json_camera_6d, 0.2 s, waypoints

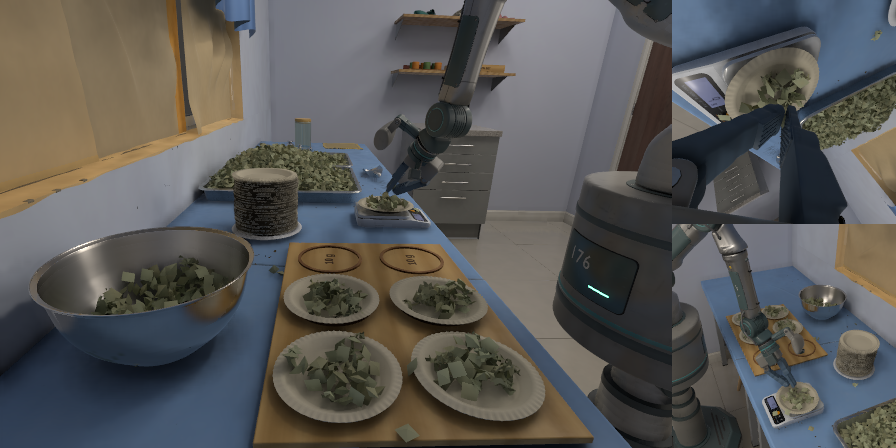R 154 -98 1015, -37 52 77, -76 -65 7, 2. Base. Camera 342, 3 -94 -33
{"arm": {"position": [0.154, -0.098, 1.015], "rotation": [-0.538, 0.559, -0.631, -0.758, -0.649, 0.071], "gripper": 0.002}, "base": [0.000, 0.000, 0.000]}

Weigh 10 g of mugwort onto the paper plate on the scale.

{"arm": {"position": [0.144, -0.093, 1.022], "rotation": [-0.616, 0.478, -0.626, -0.655, -0.753, 0.069], "gripper": 0.006}, "base": [0.000, 0.000, 0.000]}
